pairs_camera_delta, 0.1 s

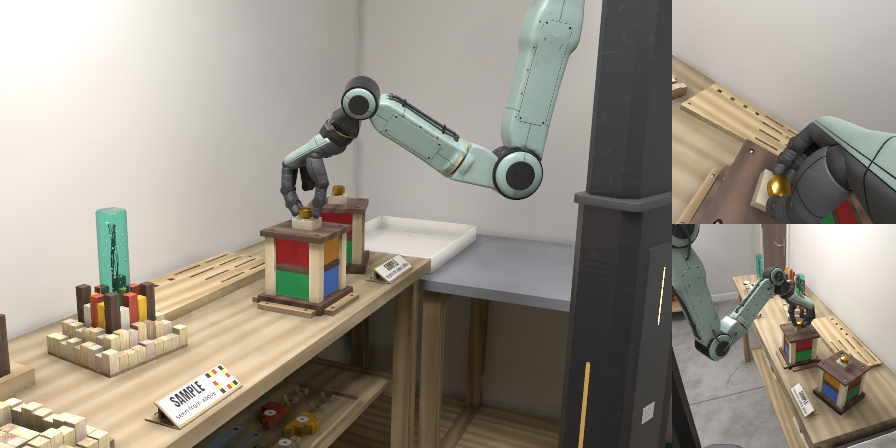R -66 -33 1493, -1 98 21, -82 -13 56, 24, tips 19 28 149, 30 72 150, 8 71 150, -13 51 67. Base. Camera 467, 1 -98 -21

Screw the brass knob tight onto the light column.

position x=+1 y=+0 z=+1 rotation rx=+0.3 ry=+18.6 rz=+4.0 grip=-15 thumb thumb_x=+1 thumb_y=+11 thumb_z=-2 index index_x=-1 index_y=-5 index_z=-2 middle middle_x=-1 middle_y=-6 middle_z=-2 ring ring_x=+0 ring_y=+0 ring_z=+1 | base forward=+0 left=+0 turn_left=+0.0
